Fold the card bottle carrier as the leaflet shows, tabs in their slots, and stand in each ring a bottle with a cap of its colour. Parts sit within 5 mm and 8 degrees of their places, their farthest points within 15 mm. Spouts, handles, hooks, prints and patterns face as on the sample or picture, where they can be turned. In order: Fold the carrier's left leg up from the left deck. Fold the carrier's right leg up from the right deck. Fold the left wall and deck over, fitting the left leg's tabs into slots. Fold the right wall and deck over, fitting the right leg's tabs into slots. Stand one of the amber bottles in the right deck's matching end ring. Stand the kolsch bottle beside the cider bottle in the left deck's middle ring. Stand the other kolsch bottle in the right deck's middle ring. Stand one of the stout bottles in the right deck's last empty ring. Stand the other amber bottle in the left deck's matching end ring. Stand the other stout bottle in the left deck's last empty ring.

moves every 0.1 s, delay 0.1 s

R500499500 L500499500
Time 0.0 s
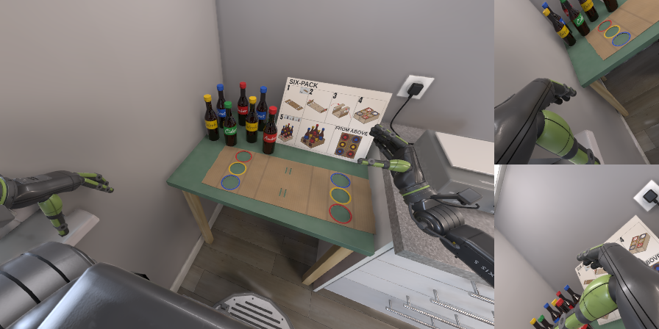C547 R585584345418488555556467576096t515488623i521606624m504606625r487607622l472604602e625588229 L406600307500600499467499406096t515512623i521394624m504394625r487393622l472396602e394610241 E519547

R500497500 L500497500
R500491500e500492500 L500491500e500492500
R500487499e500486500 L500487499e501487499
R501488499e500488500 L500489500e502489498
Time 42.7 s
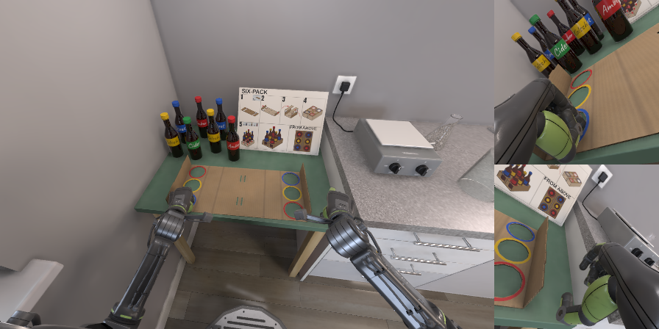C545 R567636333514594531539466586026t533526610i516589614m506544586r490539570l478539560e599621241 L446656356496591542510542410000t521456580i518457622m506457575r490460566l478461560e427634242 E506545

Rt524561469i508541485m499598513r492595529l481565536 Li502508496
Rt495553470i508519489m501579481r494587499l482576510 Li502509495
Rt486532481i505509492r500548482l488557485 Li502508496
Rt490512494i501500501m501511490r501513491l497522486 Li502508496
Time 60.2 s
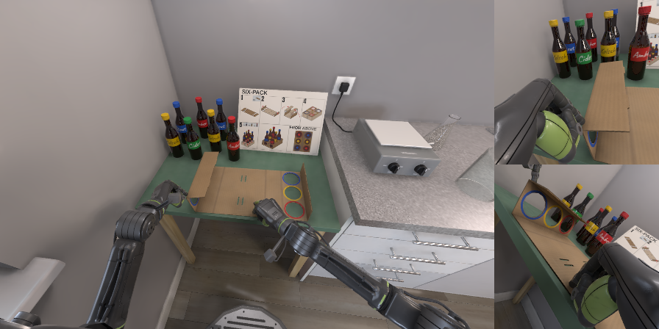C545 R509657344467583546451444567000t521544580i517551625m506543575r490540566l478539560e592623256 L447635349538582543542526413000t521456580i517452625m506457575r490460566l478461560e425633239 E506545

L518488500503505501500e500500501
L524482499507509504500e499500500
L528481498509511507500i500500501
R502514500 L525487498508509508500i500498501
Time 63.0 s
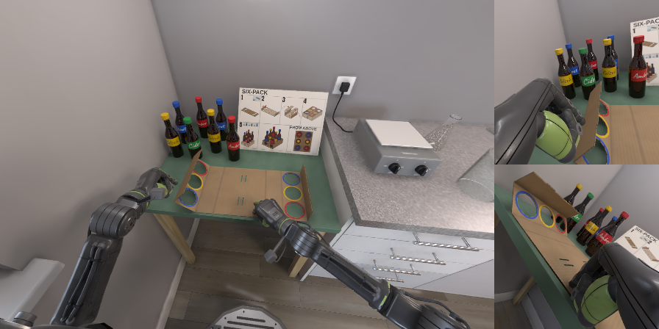C545 R509657343467583546451444567000t521544580i517551625m506543575r490540566l478539560e593622255 L441620349535579549535538414000t521456580i518452625m506457575r490460566l478461560e411628240 E506545

Ri500499499
hold
Le511505499
Le525511500
L501501501e531513501
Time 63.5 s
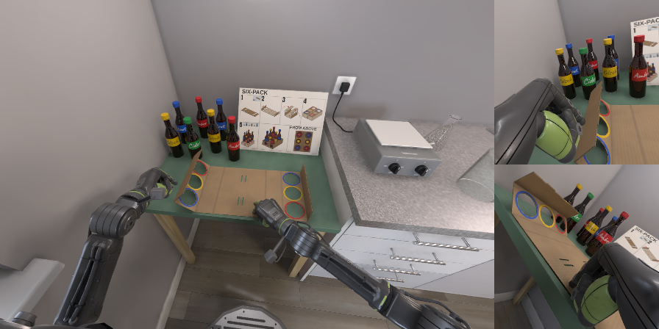C545 R509657343467583546451444567000t521544580i517551625m506543575r490540566l478539560e593622254 L441620349535580550535538414000t521456580i518452625m506457575r490460566l478461560e417630240 E506545

L501501501e533512502
Le533509503
Ri500499499 Le525506503
hold
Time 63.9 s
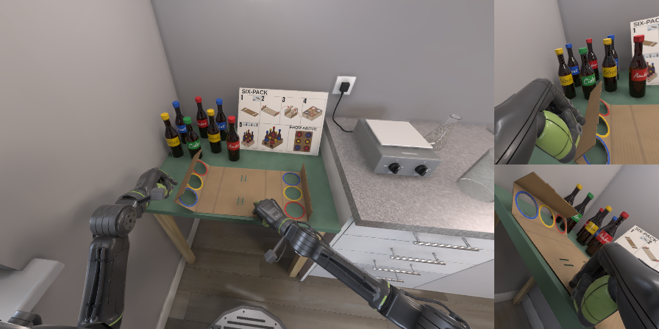C545 R509657343467583546451444567000t521544580i517551625m506543575r490540566l478539560e592622254 L441620349535580550535538414000t521456580i518452625m506457575r490460566l478461560e427634241 E506545

Ri500499499
Ri500499499
Ri500499499
Ri500499499
Ri500499499 L497502502499499499500e494499499
Ri500499499 L490503502498499499500e481496499
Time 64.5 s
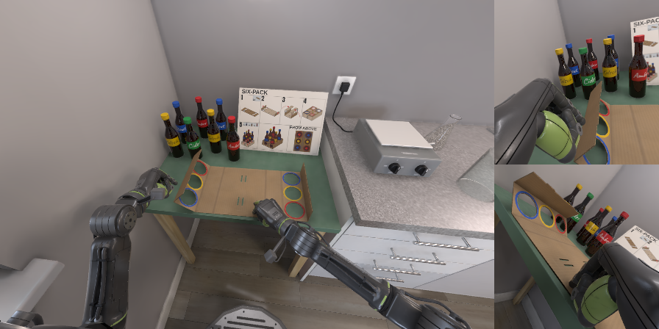C545 R509657343467583546451444567000t521544580i517551625m506543575r490540566l478539560e592622254 L441620349535580550535538414000t521456580i518452625m506457575r490460566l478461560e429634241 E506545

Ri500499499 L480506504496499498500e473493500
Ri500499499 L468510506494498497500e473492503
Ri500499499 L464515506493497496500
Ri500499499 L469520505493497496500
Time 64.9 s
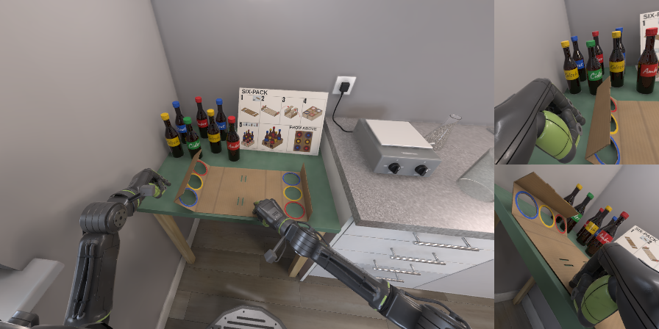C545 R509657343467583546451444567000t521544580i517551625m506543575r490540566l478539560e593622254 L430624350536582545538531413000t521456580i518452625m506457575r490460566l478461560e418631242 E506545

Ri500499499 L483527503495498498500
L501535501
Ri500499499 L513533500
L516522500
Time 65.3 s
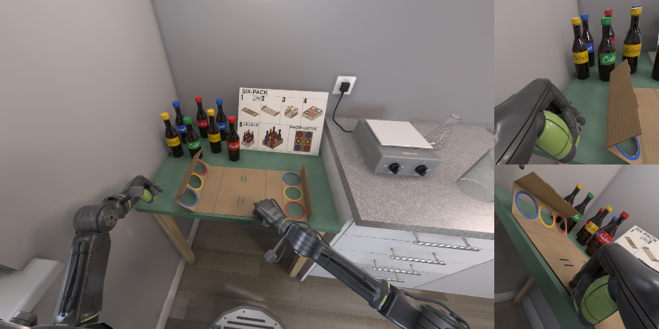C545 R509657343467583546451444567000t521544580i517551625m506543575r490540566l478539560e593622254 L426637350538583541541524412000t521456580i518452625m506457575r490460566l478461560e420631238 E506545

Ri500499499 L515513500
L513508500
R502514500 L516503500
R500514500 L523497499499500500500e507502500
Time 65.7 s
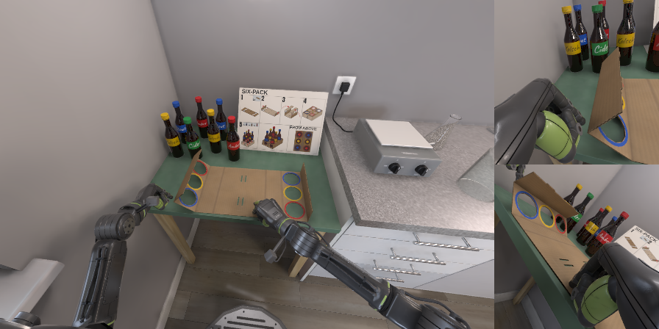C545 R509657343467583546451444567000t521544580i517551625m506543575r490540566l478539560e593622255 L432642350538583541541525412000t521456580i518452625m506457575r490460566l478461560e426633237 E506545

L526494499e503501500
L526499499i500501500e504501500
Ri500500499 L525504500i500502499e502501499
L524508500e503501499
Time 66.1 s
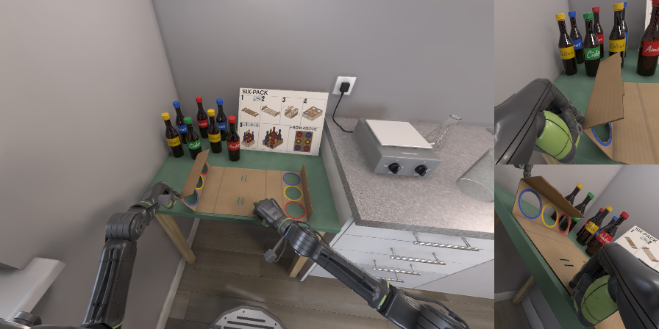C545 R509657344468583546451444567000t521544580i517550625m506543575r490540566l478539560e593623255 L440638350537583542542526413000t521456580i517450625m506457575r490460566l478461560e427633238 E506545

R501514500 L521509501e503501500
L518505501i500503499e496499503
L516500500498502500500i500503499e492499503
L516492500501504500500i500505499e495499502
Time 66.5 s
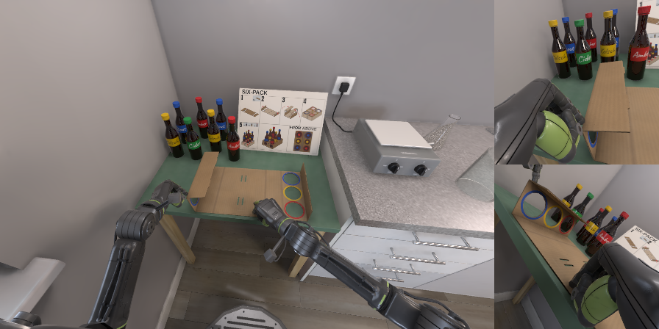C545 R509657344467583546451444567000t521544580i517551625m506543575r490540566l478539560e592623255 L448635349538582542541526413000t521456580i517451625m506457575r490460566l478461560e425633239 E506545

R502514500 L520484499505507502500i500503499
L526481498508510506500i500503499
L527485498509510508500i500499500
L524490499507508508500
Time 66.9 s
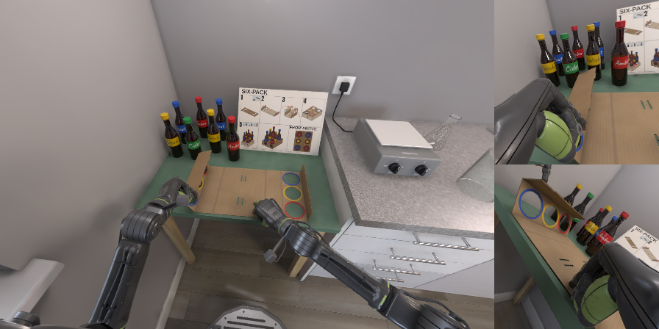C545 R509657343467583546451444567000t521544580i517550625m506543575r490540566l478539560e592622255 L458628347538581545529536411000t521456580i518455624m506457575r490460566l478461560e425633239 E506545

L521494500505507508500
L519495500505506509500
L519497500505506509500
L520499499505507508500
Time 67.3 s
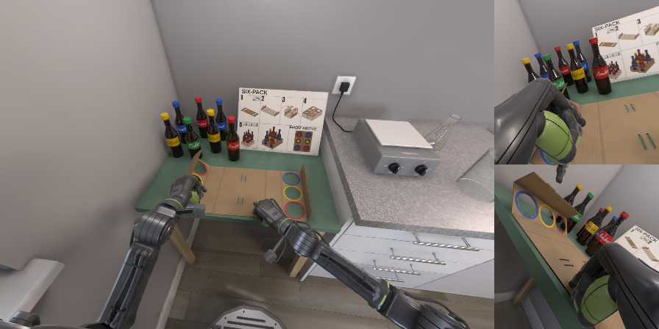C545 R509657343467583546451444567000t521544580i517550625m506543575r490540566l478539560e592622255 L466626346533581549516546413000t521456580i518455623m506457575r490460566l478461560e426633240 E506545

R502514500 L520501499504507508500
L519502500504506509500
R503514500 L522503500503505509500
Ri500500499 L527507499502503509500e509502507
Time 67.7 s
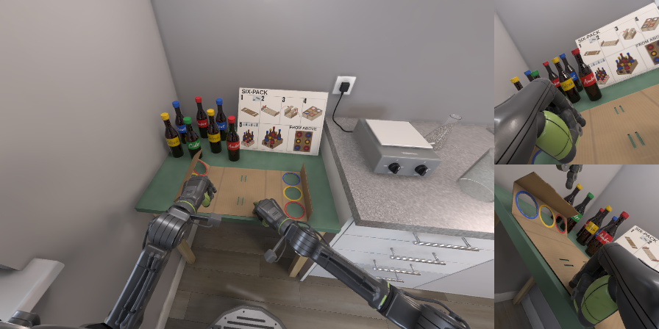C545 R509657343467583546451444567000t521544580i517550625m506543575r490540566l478539560e592622255 L474626345527581552501553415000t521456580i518455623m506457575r490460566l478461560e427634241 E506545

L524508499501501507500e506502507
R502514500 L513505500500500504500e504501504
Ri500500499 L495496502500499500500
L477486503499497496500
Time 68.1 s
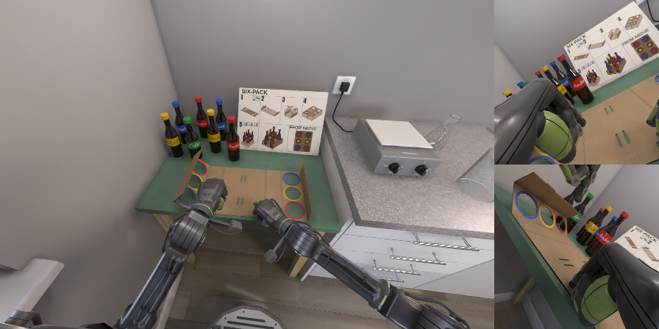C545 R509657343467583546451444567000t521544580i517551625m506543575r490540566l478539560e592622255 L483628344520583553494555417000t521456580i518455623m506457575r490460566l478461560e430634243 E506545

L464483504498494493500
L458486505497492491500
L457490506496491489500
L456492506496490489500
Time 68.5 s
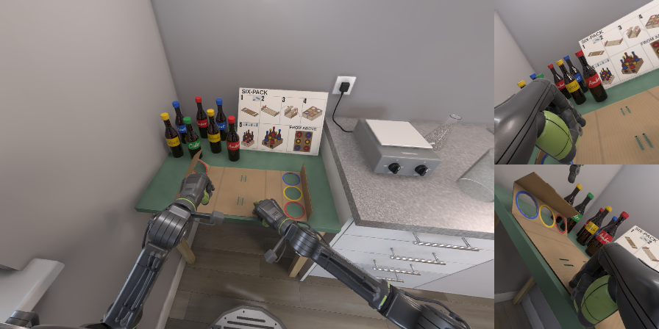C545 R509657343467583546451444567000t521544580i517551625m506543575r490540566l478539560e592622255 L467621346524582552508552415000t521456580i518455623m506457575r490460566l478461560e422632243 E506545

L455495506496491489500
L454497505496492489500
L459500505496493490500
L469503505496494491500e486494496
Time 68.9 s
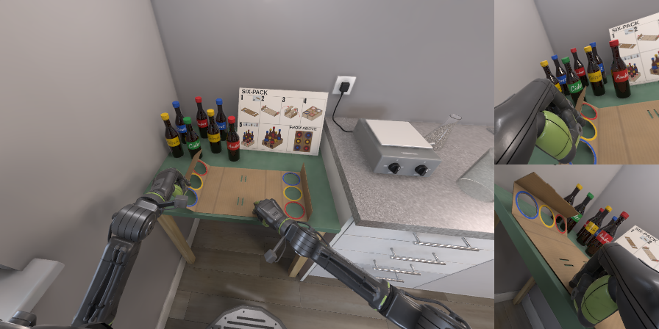C545 R509657343467583546451444567000t521544580i517551625m506543575r490540566l478539560e592622255 L450619348530581551525545414000t521456580i518455623m506457575r490460566l478461560e416630242 E506545

L481503504497496493500e491496497
L492501502499498497500e497499498
hold
hold
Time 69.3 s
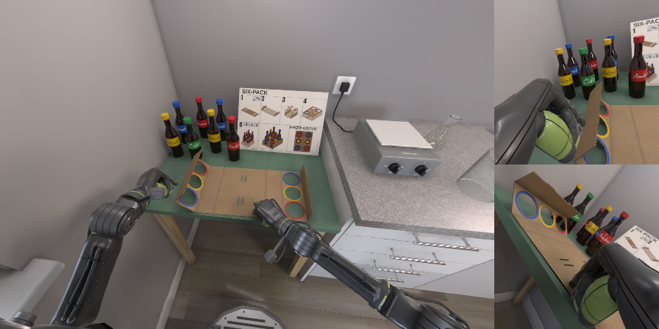C545 R509657343467583546451444567000t521544580i517551625m506543575r490540566l478539560e593622255 L441620349535579550535538414000t521456580i518455623m506457575r490460566l478461560e412628240 E506545

hold
Ri500499499 L495505503499499500500
L488511503498499499500
L479519504497499498500
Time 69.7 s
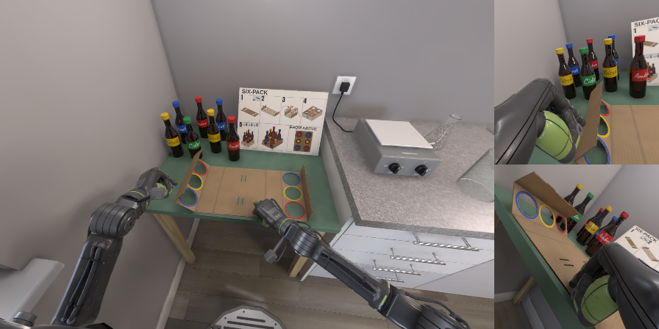C545 R509657343467583546451444567000t521544580i517551625m506543575r490540566l478539560e592622255 L439622349535580549536537414000t521456580i518455623m506457575r490460566l478461560e411628239 E506545

L473526505497499497500
L476531504498499497500
L485535503499499498500
L497539502501499499500
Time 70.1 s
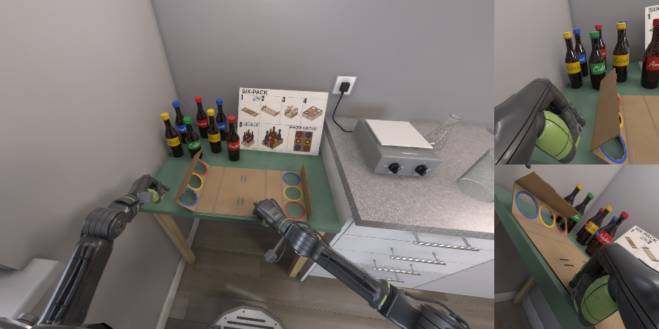C545 R509657343467583546451444567000t521544580i517551625m506543575r490540566l478539560e593622255 L429634350538580547538532414000t521457580i518455623m506457575r490460566l478461560e408626235 E506545

L507541501502500500500
L514538499503501501500
L518531499503502501500
L517522499503501500500
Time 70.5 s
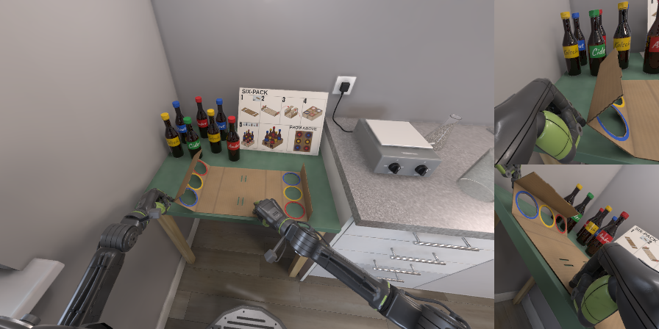C545 R509657343467583546451444567000t521544580i517551625m506543575r490540566l478539560e593622255 L433650350538578549537536414000t521457580i518455623m506457575r490460566l478461560e415628230 E506545

L514514500502501500500
L516509500502501500500
R501514500 L519505499503501500500
L519504499502501500500
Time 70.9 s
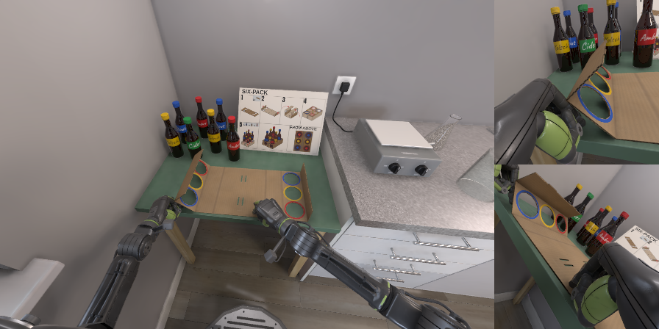C545 R509657343467583546451444567000t521544580i517551625m506543575r490540566l478539560e593622255 L439656350539576551536539415000t521457580i518455623m506457575r490460566l478461560e419630229 E506545

R501514500 L516502500501502500500
R500514500 L513501501501502500500
L511501500501502500500
L508500500
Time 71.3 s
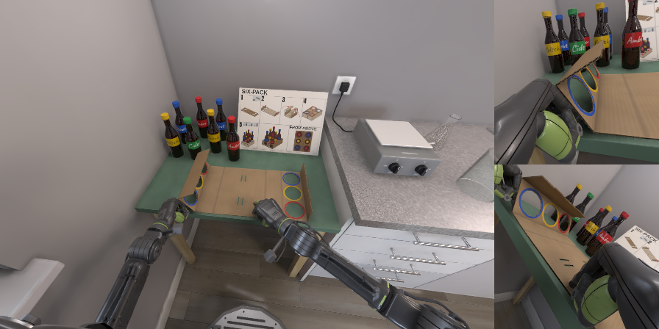C545 R509657343467583546451444567000t521544580i517550625m506543575r490540566l478539560e592623255 L446656349541575553534541416000t521457580i518455623m506457575r490460566l478461560e424631228 E506545

L506500501
hold
L503500501i499498501
hold
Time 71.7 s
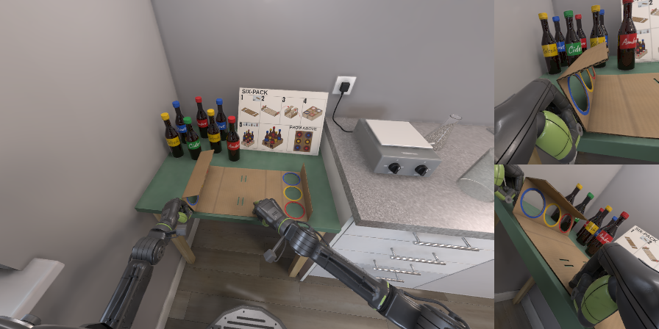C545 R509657343467583546451444567000t521544580i517550625m506543575r490540566l478539560e592623255 L448656348541574553534542415000t521456580i518455624m506457575r490460566l478461560e425631228 E506545

Ri500501500 Li499497501
Li499497501
L503500502
L505499502
L507498502i500499500
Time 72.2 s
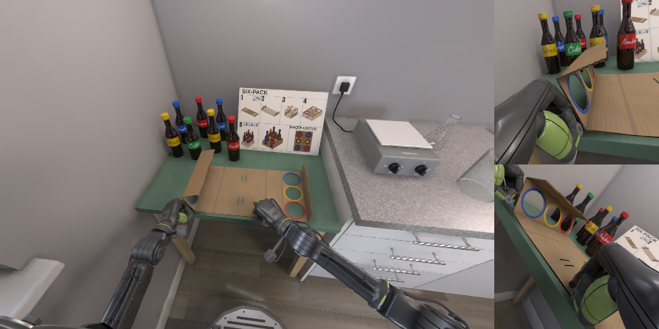C545 R509657343467583546451444567000t521544580i517550625m506543575r490540566l478539560e592623255 L449656348541574553533542415000t521456580i517451625m506457575r490460566l478461560e425631228 E506545

L508496502
L509493502i500502499
L510491501i500501500
L513488501500501502500
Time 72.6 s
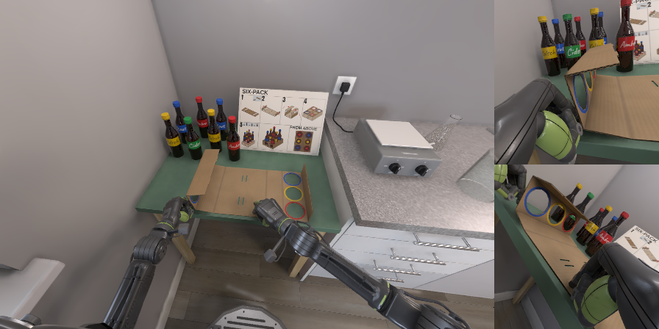C545 R509657343468583546451444567000t521544580i517550625m506543575r490540566l478539560e593622255 L450654348541575553534542416000t521456580i517449625m506457575r490460566l478461560e428632228 E506545

Ri500501500 L515485501501502504500i500502499e500500502
L518484501501504505500i501505498e493499504
Ri500501500 L520487500501506507500e495500506
L523490500501506508500i501506498e501502505
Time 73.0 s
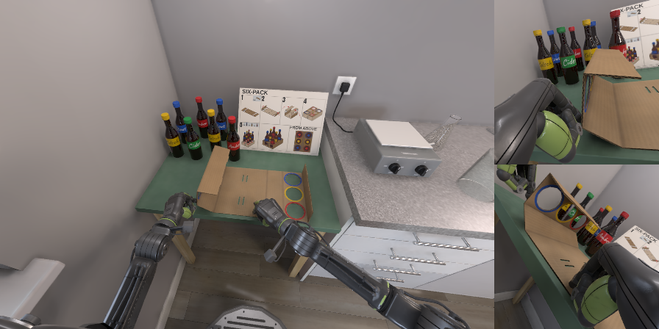C545 R509657343468583546451444567000t521544580i517550625m506543575r490540566l478539560e593622255 L454646348537576554528546416000t521456580i516447626m506457575r490460566l478461560e427632228 E506545

L524493500501505508500i501506498e501502506
Ri500501500 L525497500500505509500i501507498e497501507
L523502499498506509500e498501508
L521505499498505508500i501507498e504502505
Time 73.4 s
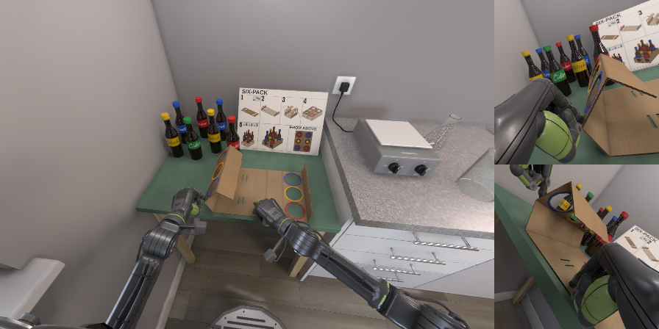C545 R509657344467583546451444567000t521544580i517551625m506543575r490540566l478539560e592623255 L462640348530578554515552416000t521456580i517449625m506457575r490460566l478461560e426632231 E506545

L518508500499503507500i502509497e508502503
L514510501498502505500i502510496e508502502
L511510500497501504500i502510496e505501501
Li501510496e502501500
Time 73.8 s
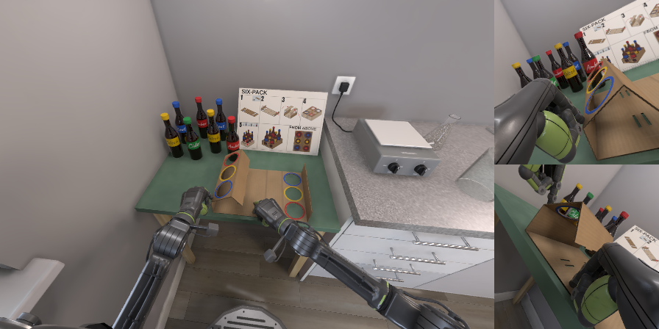C545 R509657344467583546452444567000t521544580i517551625m506543575r490540566l478539560e592623255 L469639347526580554507554416000t521456580i517450625m506457575r490460566l478461560e428633233 E506545

L501510501498500501500i502512495
Ri500500499 Li501509496
L498508501i501509496
hold
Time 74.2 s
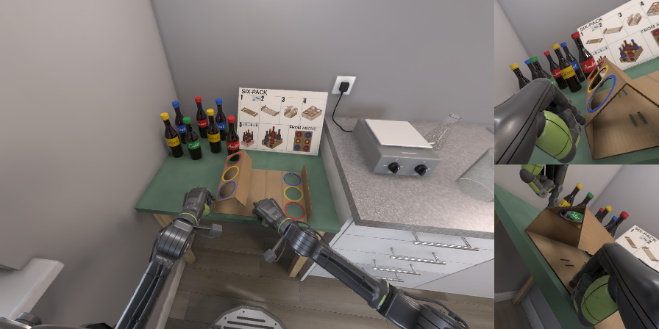C545 R509657343467583546452444567000t521544580i517551625m506543575r490540566l478539560e592623255 L470640347525580554507554416000t521456580i517452624m506457575r490460566l478461560e429633233 E506545

Ri500499499 Li502509496
hold
Li501505498
L499500501i500504499
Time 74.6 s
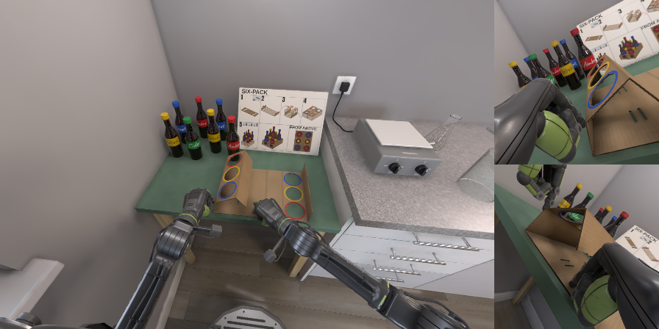C545 R509657343467583546451444567000t521544580i517551625m506543575r490540566l478539560e592623255 L470642346525581553506553415000t521456580i519458622m506457575r490460566l478461560e429633233 E506545

L499495501499500499500i500503499
L496492502499499497500i500502499
L491491503500498496500i499500500
R501514499 L485493503499498495500i499498501
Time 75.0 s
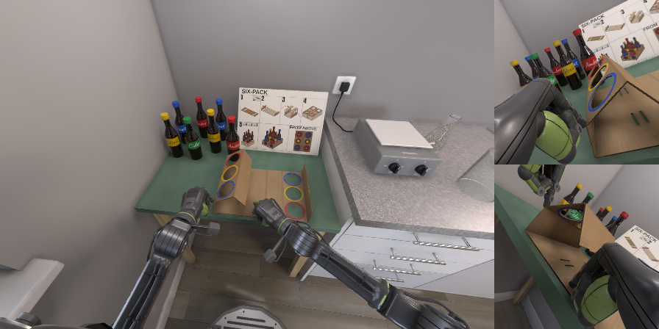C545 R509657343467583546451444567000t521544580i517551625m506543575r490540566l478539560e592622255 L468639346526581552509552415000t521457581i518458623m506457575r490460566l478461560e428633233 E506545

L479496503498497493500
R501514499 L475497503498496492500i500501500
R502514499 L472496504497495491500i500501500e483494499
L469493504496494491500i499498501e481494501
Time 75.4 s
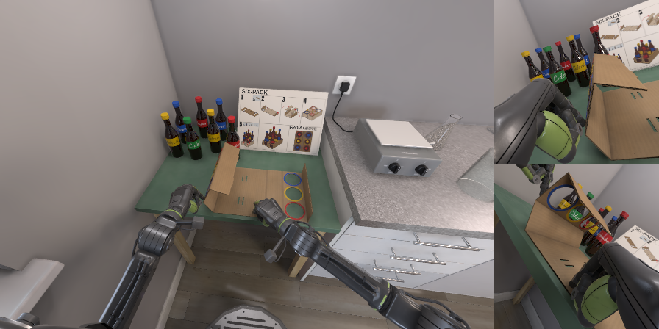C545 R509657343467583546451444567000t521544580i517551625m506543575r490540566l478539560e592622254 L458637347533579551520547414000t521456580i518456623m506457575r490460566l478461560e421631233 E506545

L467488504496493492500e481494503
L469483504496494492500i500498501e482494505
L474476504497495494500i500498501e483493509
L480472504498496496500
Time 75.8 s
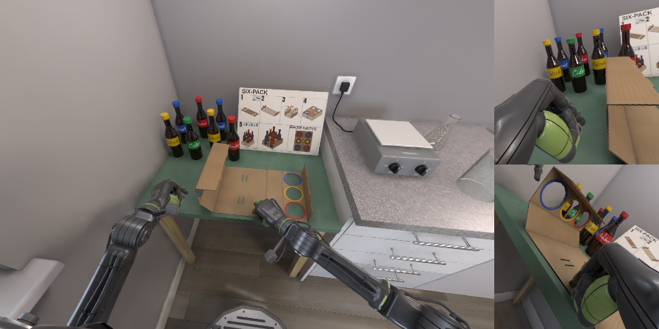C545 R509657343467583546451444567000t521544580i517551625m506543575r490540566l478539560e593622254 L445629349538578550533539414000t521456580i517453624m506457575r490460566l478461560e413628236 E506545

L487472503498497498500
L493478502498498500500
Ri501498499 L498488502
hold
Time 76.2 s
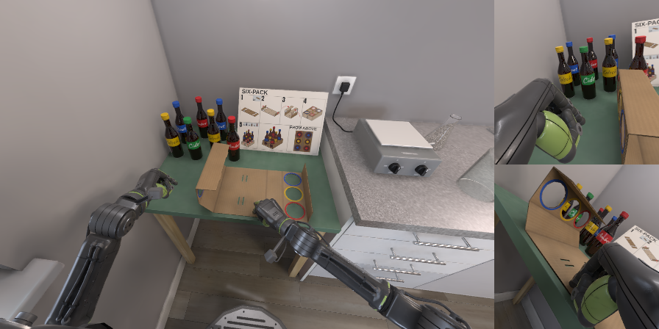C545 R509657343467583546451444567000t521544580i517551625m506543575r490540566l478539560e593622254 L441620349538579549536536414000t521456580i518452625m506457575r490460566l478461560e409627240 E506545

hold
Ri500498499 L500501501
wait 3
Ri501497499
hold
L499500501
hold
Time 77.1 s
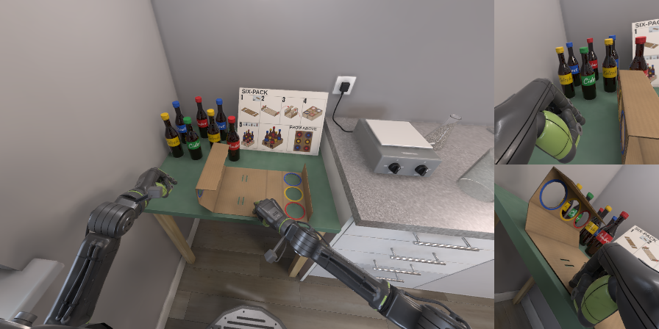C545 R509657343467583546451444567000t521544580i517551625m506543575r490540566l478539560e593622254 L441620349538579549536536414000t521456580i518452625m506457575r490460566l478461560e409627240 E506545

L500500502
Lt500499505i499494502m500500502
Ri500497498 Lt498505525i499477505m499497518
Lt496527541i501460503m499482538
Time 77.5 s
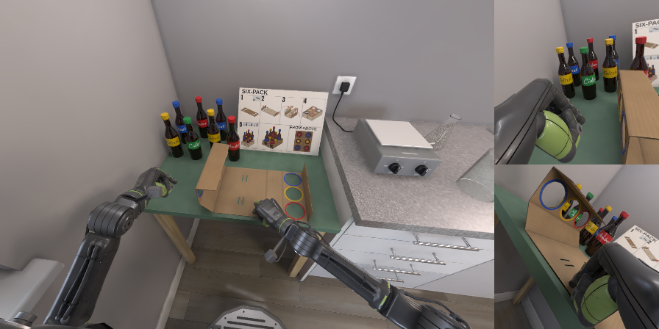C545 R509657343467583546452444567000t521544580i517551625m506543575r490540566l478539560e593622254 L440620349538579549536536414000t521456589i517444627m506457580r490460566l478461560e409627240 E506545

Lt494551535i505455499m500449545l501500500
Lt496547518i505467496m501446531
Lt498530502i505482496
Lt500512498m501481500
